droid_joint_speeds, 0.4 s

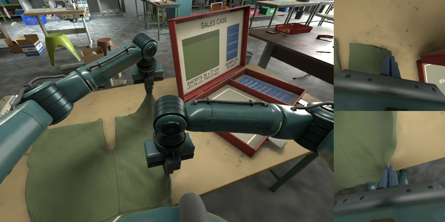R joints 78 10 -86 112 79 -96 79, 317 36 98, 0 1 -100, 37 -93 0, 2. L joints 77 21 -66 66 57 -94 60, 629 160 140, 26 7 -96, 36 -93 2, 3. Torso joints 347. Base. Head 8 42. Camera 112 12 502, 74 10 -67, 14 -99 0

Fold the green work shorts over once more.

[0.07, -0.13, 0.07, -0.06, 0.10, -0.07, 0.00, 1.00, 0.06, 0.23, 0.08, 0.26, 0.14, -0.09, 0.09, 0.99, -0.001, 0.000, 0.000, 0.000, 0.00, 0.00]
